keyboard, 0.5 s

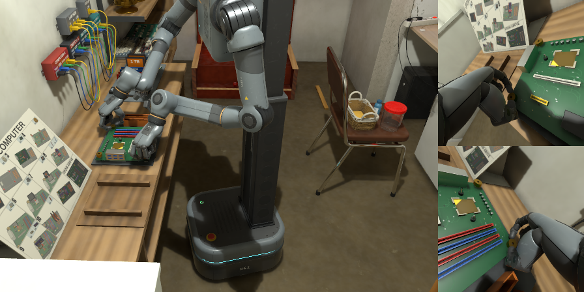R -440 843 1260, 1 100 0, -87 0 -48, 6, tips 15 30 107, 25 61 109, 6 44 70, -13 41 62. L -273 841 1060, 1 100 -1, 60 0 80, 6, tips 17 -30 107, 25 -62 109, 6 -44 70, -13 -40 62. Base. Camera 872, 0 60 80, 100 0 0

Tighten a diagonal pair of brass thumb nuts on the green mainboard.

R> d3 w3 e58 j1 x6 thumb -1 -12 6 index 1 10 6 middle 0 0 -6 ring 0 1 -4 L> a4 f1 w2 e58 x6 thumb -1 8 3 index 1 -8 4 middle 0 0 -6 ring 0 -1 -4
